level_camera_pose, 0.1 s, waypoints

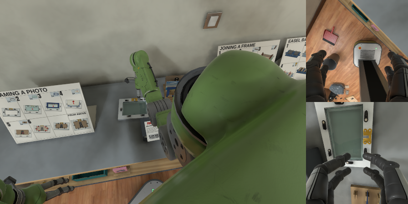R -66 724 555, 0 99 -14, -7 14 99, 25, tips 18 -20 147, 18 20 147, -18 22 147, -18 -22 147. L -351 598 4, 0 100 0, 67 0 75, 126, tips 18 74 147, 18 -74 147, -18 -74 147, -18 74 147. Base. Head -48 55. Camera 804, 0 82 57, 100 0 0
R483681389500599486493514599025t500500500i500500500m500500500r500500500 L412650251500600500567500575126t500500500i500500500m500500500r500500500 B500500500 E500500

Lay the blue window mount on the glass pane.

R500670392501599488493512599013t500503498i500495498m500494499r500506499 L412649251500600500567500575126 E501500
